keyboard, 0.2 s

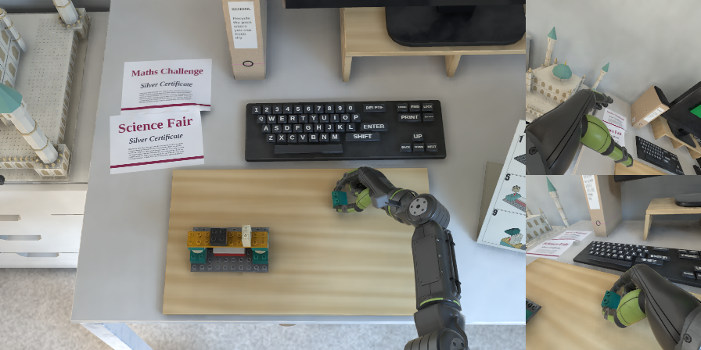R 98 1363 557, -68 74 -5, -7 0 100, 15, tips 15 25 124, 15 66 125, 7 44 68, -10 40 60, -21 39 55. L -500 1004 503, 84 39 38, 43 -6 -90, 96, tips 15 12 123, 21 -106 124, 4 -106 125, -13 -107 122, -28 -104 102. Base. Camera 1395, -4 91 41, 100 5 0

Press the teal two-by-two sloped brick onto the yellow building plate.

R> a7 r19 s5 x15 middle 0 0 -2 ring 0 0 -1 little 0 1 -1
